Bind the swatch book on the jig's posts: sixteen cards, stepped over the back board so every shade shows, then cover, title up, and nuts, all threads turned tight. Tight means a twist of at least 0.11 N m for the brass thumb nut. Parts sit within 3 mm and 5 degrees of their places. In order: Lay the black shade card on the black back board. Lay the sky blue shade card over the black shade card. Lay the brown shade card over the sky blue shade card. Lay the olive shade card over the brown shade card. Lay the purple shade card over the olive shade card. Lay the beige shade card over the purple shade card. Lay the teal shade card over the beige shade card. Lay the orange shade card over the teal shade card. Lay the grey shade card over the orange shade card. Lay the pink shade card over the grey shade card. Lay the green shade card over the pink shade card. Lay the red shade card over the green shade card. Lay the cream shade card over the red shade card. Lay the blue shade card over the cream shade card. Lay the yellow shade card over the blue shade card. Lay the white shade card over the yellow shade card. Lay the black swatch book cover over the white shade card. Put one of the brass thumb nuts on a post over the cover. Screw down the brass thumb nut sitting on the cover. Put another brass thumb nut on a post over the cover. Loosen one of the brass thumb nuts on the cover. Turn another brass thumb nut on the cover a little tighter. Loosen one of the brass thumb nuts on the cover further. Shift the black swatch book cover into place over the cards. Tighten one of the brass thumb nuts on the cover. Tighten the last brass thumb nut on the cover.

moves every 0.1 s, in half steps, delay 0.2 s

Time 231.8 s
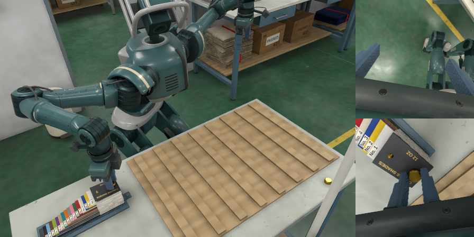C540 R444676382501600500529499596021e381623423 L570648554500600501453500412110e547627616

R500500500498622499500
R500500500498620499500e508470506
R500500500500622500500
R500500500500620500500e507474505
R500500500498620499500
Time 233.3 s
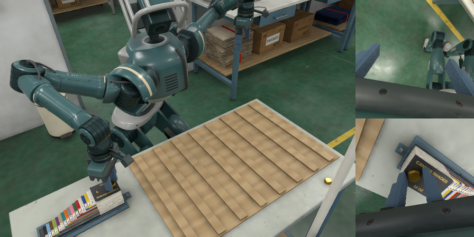C540 R444676382500600500477500403029e386605427 L570648554500600501453500412110e547627616

R500500500500450500500
R500500500500404500500e486532496
R499500502502384501500
R500500500502380501500e486538492
R500500500501378503500
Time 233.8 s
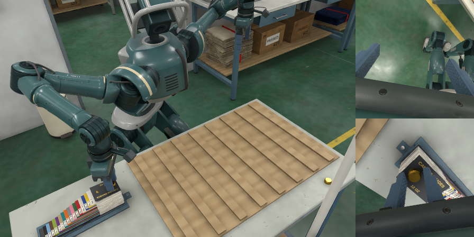C540 R444676382500600500511500401029e385608427 L570648554500600501453500412110e547627616

R500500500501376503500
R500500500502378501500e490532493
R500500500502378501500
R500500500500378500500e494532493
R500502500500376500500
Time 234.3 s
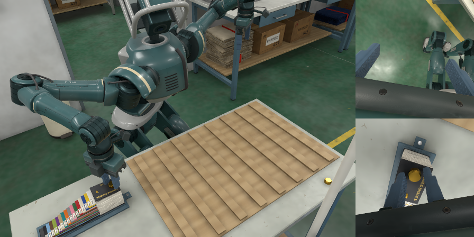C540 R444676382500600500597500476029e382618424 L570648554500600501453500412110e547627616

R500502500502378501500e494530493
R500500500501378503500
R500500500501378503500
R500500500502378501500e499524493
R500500500502378501500
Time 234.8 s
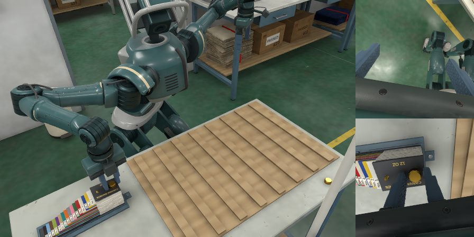C540 R444676382500600500564500577029e381624422 L570648554500600501453500412110e547627616

R500500500500378500500e497526497
R500500500500378500500
R500500500502378501500e498524495
R500500500502378501500
R502500501502378501500
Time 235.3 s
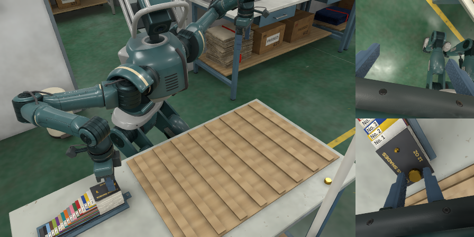C540 R444676382500600500458500591029e380631421 L570648554500600501453500412110e547627616

R500500500501378503500e501516494
R500500500499378502500
R500500500502378501500e501524494
R499500502502378501500
R500500500502378501500
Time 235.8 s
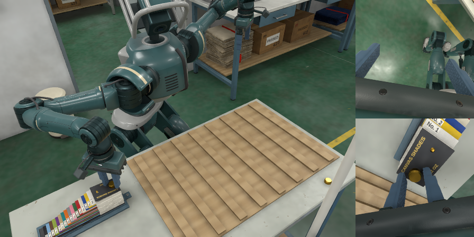C540 R444676382500600500401500513029e380634420 L570648554500600501453500412110e547627616

R500500500502386501500e500514496
R500500500500428500500
R500502500500472500500
R500500500
hold
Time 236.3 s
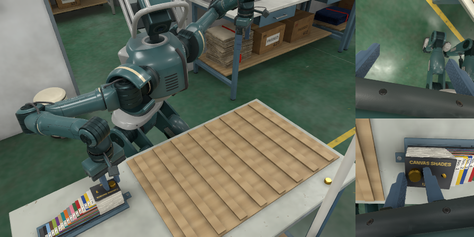C540 R444676382500600500435500424029e381639419 L570648554500600501453500412110e547627616

R500500500500500500471
hold
R500500500
hold
R500500500500510500500
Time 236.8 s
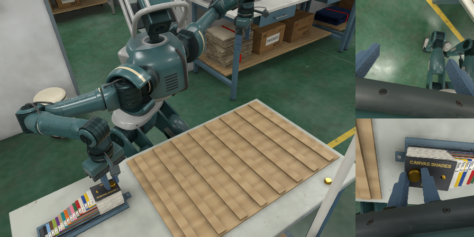C540 R444676382500600500436500423021e381639419 L570648554500600501453500412110e547627616

R500500500500550500500
R500500500498596499500e501486503
R500500500498618499500
R500500500498622499500e501486503
R500500500500622500500
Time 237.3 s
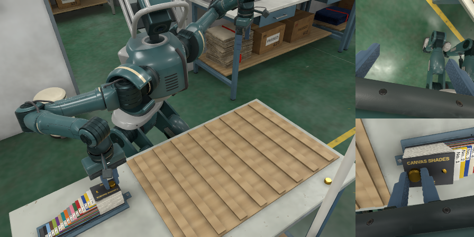C540 R444676382500600500408500461021e380636420 L570648554500600501453500412110e547627616

R500500500498624499500e501486503
R500500500498622499500
R500500500498622499500
R500500500498624499500e500482504
R500500500498622499500
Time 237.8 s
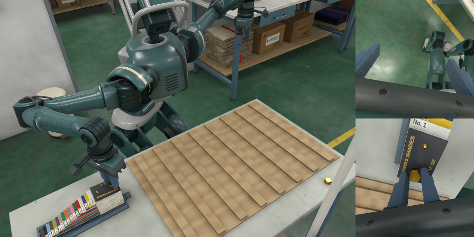C540 R444676382500600500424500565021e380631421 L570648554500600501453500412110e547627616

R500500500498622499500
R500500500498618499500e499482506
R500500500498590499500
R501500498498560499500
R501500498498544499500
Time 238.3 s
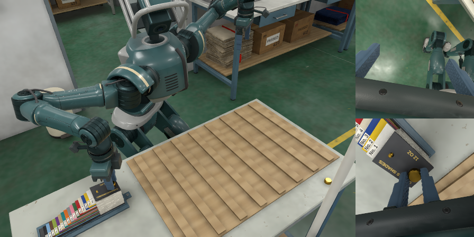C540 R444676382500600501522499598021e380627422 L570648554500600501453500412110e547627616

R498500499497542501500
R500500500500486500500
hold
hold
hold
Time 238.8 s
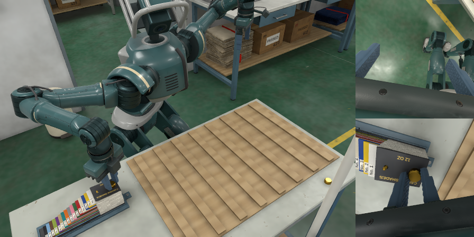C540 R444676382500600501543499590021e381625422 L570648554500600501453500412110e547627616

hold
R500500500500520500500
R500500500500542500500e500498500
R500500500500552500500
R500500500500550500500
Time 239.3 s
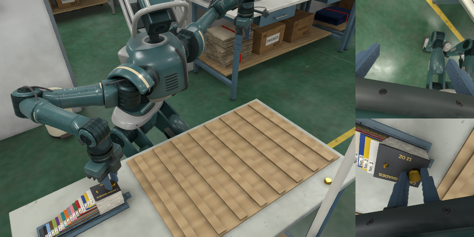C540 R444676382500600501550499587021e381625422 L570648554500600501453500412110e547627616

R500500500500532500500
R500500500500512500500
hold
hold
hold
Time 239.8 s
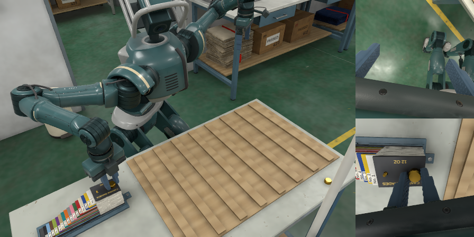C540 R444676382500600501569499573021e381624423 L570648554500600501453500412110e547627616

hold
R500502500
hold
hold
R500502500500524500500
R500502500500544500500
R500502500500536500500
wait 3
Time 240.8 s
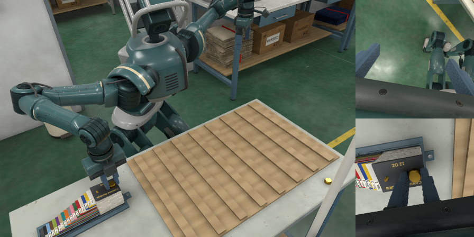C540 R444676382500600501583499556021e381622423 L570648554500600501453500412110e547627616

R500502500500518500500
R500502500500534500500e500500500
R500502500500526500500
hold
R500502500500502500500
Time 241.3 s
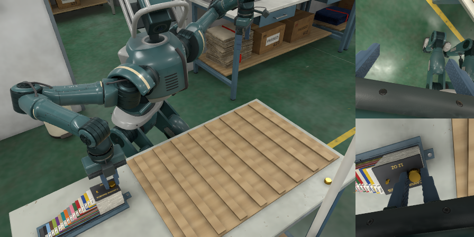C540 R444676382500600501589499546021e381622423 L570648554500600501453500412110e547627616

hold
R500502500500504500500
R500502500500514500500
R500502500500526500500
R500502500500532500500
R500502500500532500500
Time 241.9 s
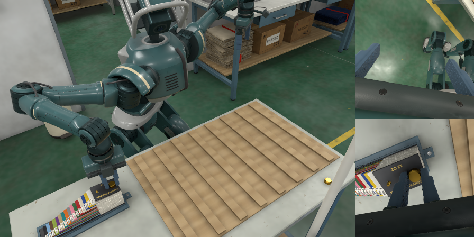C540 R444676382500600501593499536021e381621423 L570648554500600501453500412110e547627616

R500502500500522500500
hold
hold
R500502500500518500500
R500502500500536500500
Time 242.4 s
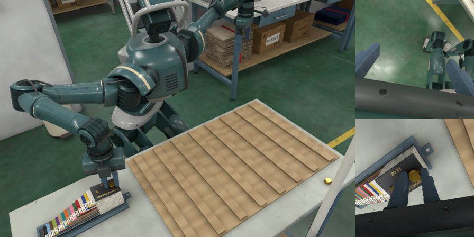C540 R444676382500600501598499519021e381620423 L570648554500600501453500412110e547627616

R500502500500544500500
R500502500500542500500e502496501
R500502500500526500500
hold
hold
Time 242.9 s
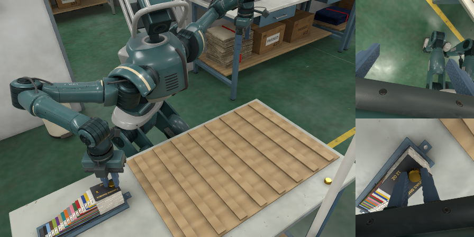C540 R444676382500600501599500490021e382618424 L570648554500600501453500412110e547627616

hold
R500502500499548502500
R500500500499588502500
R500500500500566500500
R500500500500526500500
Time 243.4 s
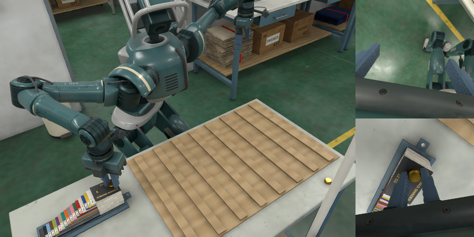C540 R444676382500600501594500467021e382617424 L570648554500600501453500412110e547627616

hold
hold
R500500500500546500500e502494501
R500500500500586500500
R500500500500568500500
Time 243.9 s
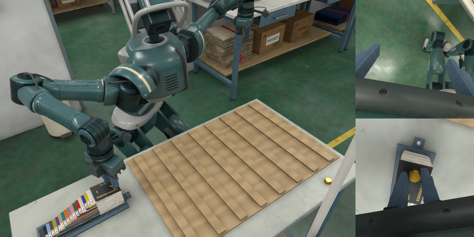C540 R444676382500600501579501439021e383614425 L570648554500600501453500412110e547627616

R500500500499526502500
hold
R500500500500502500500
R500500500500510500500
R498500499500548500500e504490502
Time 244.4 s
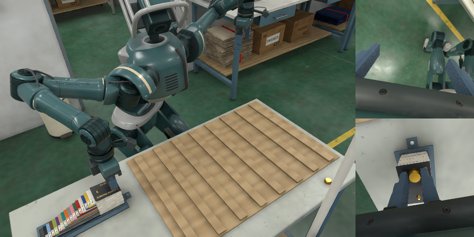C540 R444676382500600501558501418020e384611425 L570648554500600501453500412110e547627616

R498500499498582499500
R498500499500564500500
R500500500500526500500
hold
hold
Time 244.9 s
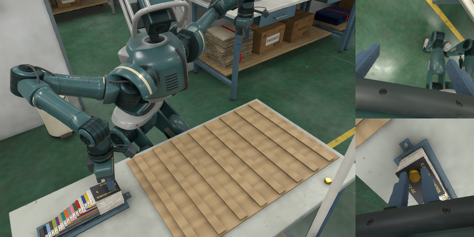C540 R444677382500600501520501402021e385608426 L570648554500600501453500412110e547627616

R500500500500518500500
R500500500500530500500
R500500500500524500500
hold
hold
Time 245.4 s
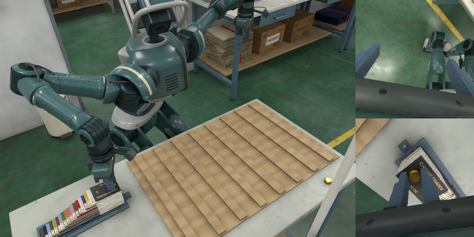C540 R444677382500600501507501400021e385607426 L570648554500600501453500412110e547627616

R500500500500502500510
R500500500500502500509
hold
hold
hold
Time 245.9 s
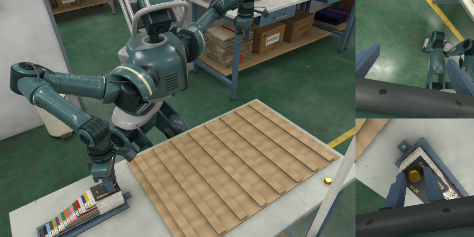C540 R444677382500600501505501400030e385607426 L570648554500600501453500412110e547627616

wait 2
R500492500e497506501
R498484499500498500500
R493482495500488500500
R486486492500478500500e491522500
R478492486500466500500e482542501
R470498483500458500500e485534504
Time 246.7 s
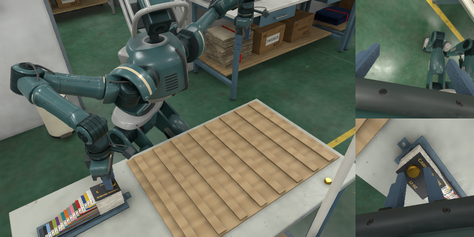C540 R442673381500600501513501401030e384609427 L570648554500600501453500412110e547627616

R467500481499458502500e488522508
R469500482499460502500e492514508
R476506485500466500500e493514506
R482510490500474500500e496510505
R489514495500484500500e497508501
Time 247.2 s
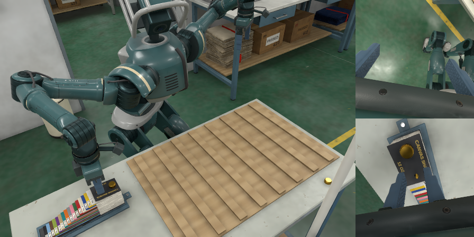C540 R435673376500600500545500411030e381615428 L570648554500600501453500412110e547627616

R496518498499492502500
hold
hold
R500500500
hold
